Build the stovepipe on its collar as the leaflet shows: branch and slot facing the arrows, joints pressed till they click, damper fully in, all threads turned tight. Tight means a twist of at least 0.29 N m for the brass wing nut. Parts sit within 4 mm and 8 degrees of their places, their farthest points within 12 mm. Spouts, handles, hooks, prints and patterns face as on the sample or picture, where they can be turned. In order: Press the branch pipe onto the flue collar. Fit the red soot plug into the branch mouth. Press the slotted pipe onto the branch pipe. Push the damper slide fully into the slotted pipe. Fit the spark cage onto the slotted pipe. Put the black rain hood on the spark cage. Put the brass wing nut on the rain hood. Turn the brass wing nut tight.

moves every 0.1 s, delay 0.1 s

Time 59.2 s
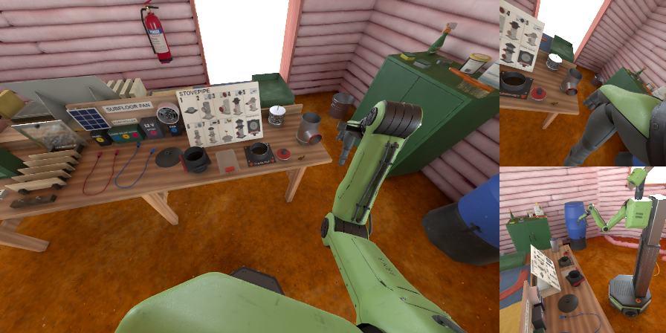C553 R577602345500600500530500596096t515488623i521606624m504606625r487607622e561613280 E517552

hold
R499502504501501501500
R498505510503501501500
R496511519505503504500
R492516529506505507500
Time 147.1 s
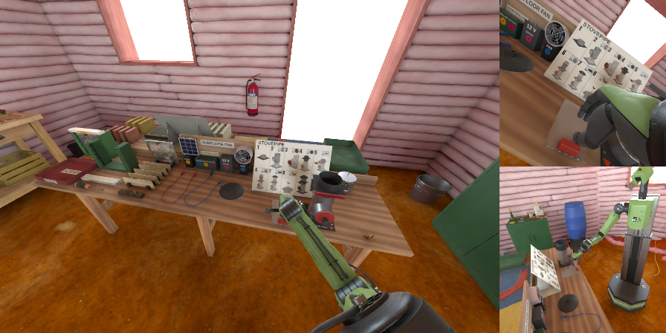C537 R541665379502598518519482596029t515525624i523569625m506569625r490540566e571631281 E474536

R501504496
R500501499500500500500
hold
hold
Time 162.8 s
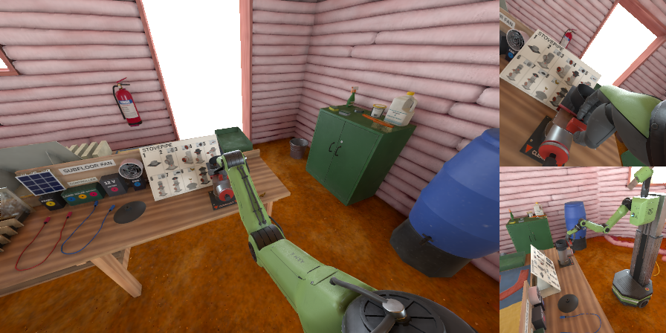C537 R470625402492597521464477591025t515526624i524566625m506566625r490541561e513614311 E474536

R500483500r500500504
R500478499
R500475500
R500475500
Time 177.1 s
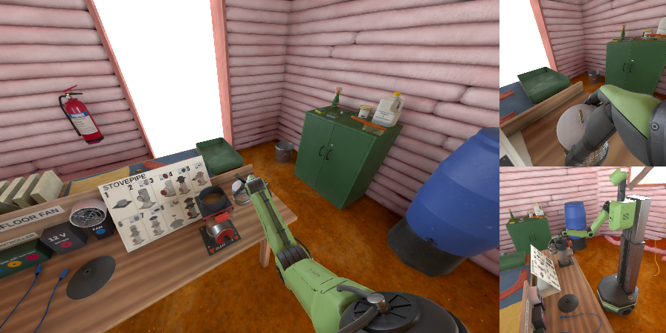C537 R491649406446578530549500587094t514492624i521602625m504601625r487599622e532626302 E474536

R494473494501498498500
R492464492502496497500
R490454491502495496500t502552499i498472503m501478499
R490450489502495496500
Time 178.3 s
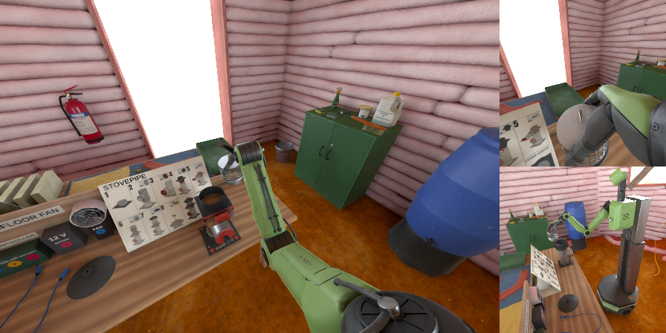C537 R479596389448581526530490595094t515492624i520602625m504601625r487598622e519616310 E474536

R475478463497493504500
R474486461496493505500
R476496464495494505500
R480505470496495505500
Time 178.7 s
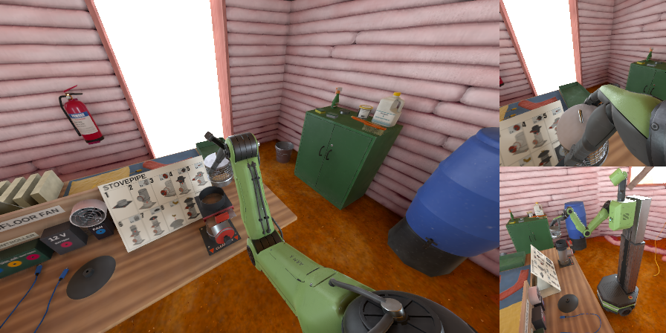C537 R469588373441579517521495598094t515492624i520602625m504601625r487598622e509616307 E474536

R486510480497497504500
R492512489498498502500
R496511495
R498508498
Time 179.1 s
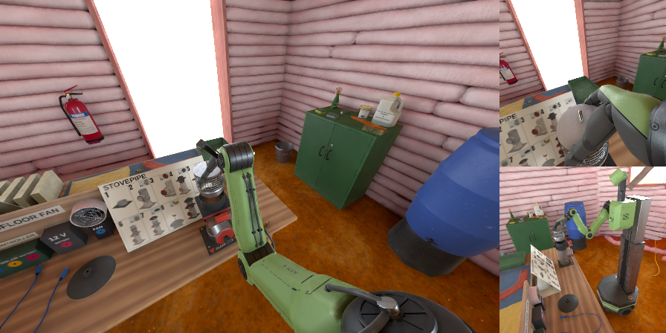C537 R464592365437577511517500598094t515492624i520602625m504601625r487598622e506620301 E474536

R500504499
Rt501551499i499473503r500493501
hold
R500499500
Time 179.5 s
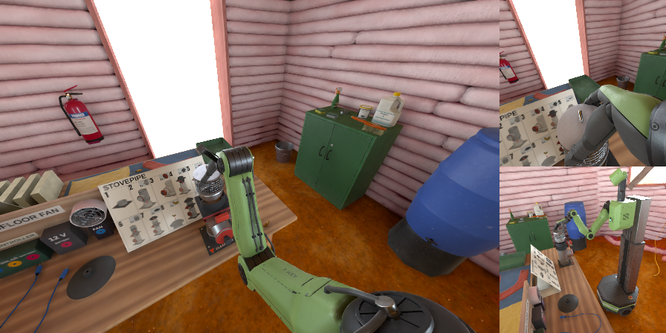C537 R464594365437577511517500599094t515492624i520602625m504601625r487598622e507621300 E474536

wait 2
R500502500
R500505500500500499500
R500508499
R500508499
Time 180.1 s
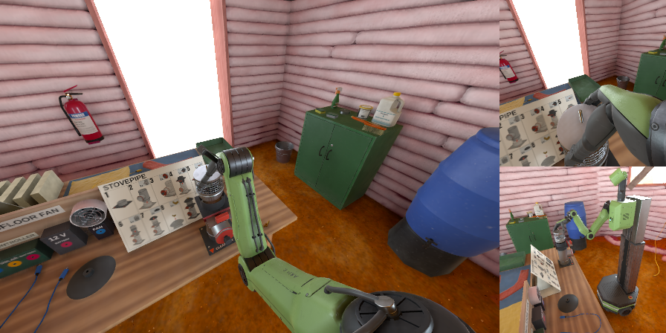C537 R464596365437577511517500599094t515492624i520602625m504601625r487598622e507622299 E474536

R500507499500500500500
R500506499t500551499r501493501
hold
R500501500
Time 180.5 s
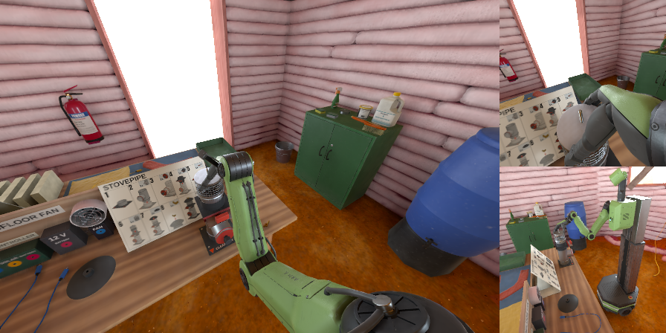C537 R464599365437577511517500599094t515492624i520602625m504601625r487598622e508623297 E474536

hold
hold
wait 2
R500503500
R500507500
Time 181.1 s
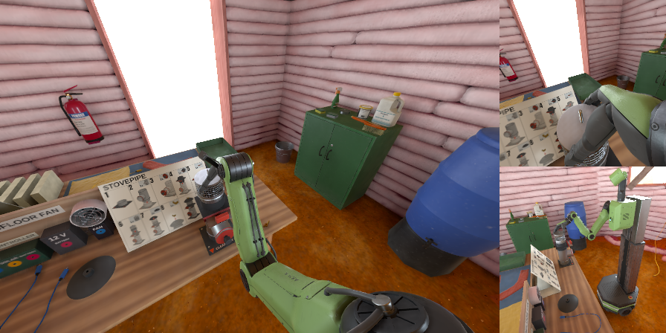C537 R464599365437577511517500599094t515492624i520602625m504601625r487598622e508624297 E474536

R500511499
R500512499
R500514499
R500514500t499550499
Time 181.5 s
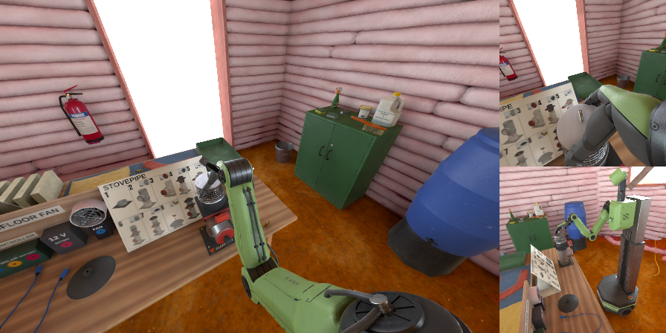C537 R463604365437577511517499599094t516492624i520602625m504601625r487598622e509626294 E474536

R500516500
R499519501
R499519501t500552498i499470503m500480499r500494501
hold
